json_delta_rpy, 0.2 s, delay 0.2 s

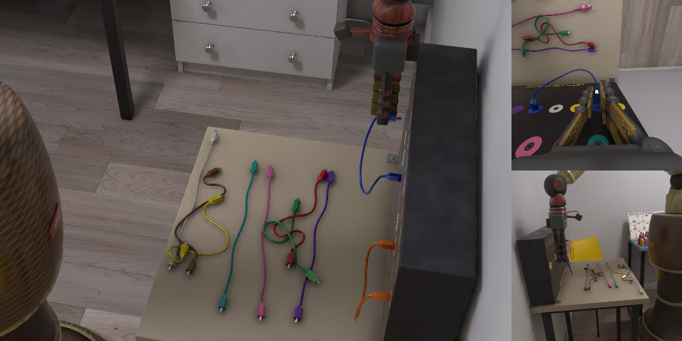R 750 241 939, 3 0 -100, 12 99 0, 12. Camera 603 -798 1878, -5 68 -73, 100 7 -1

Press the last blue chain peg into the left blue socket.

{"arm": {"position": {"x": 0.5, "y": 0.1, "z": -0.4}, "grip": 0.00}}
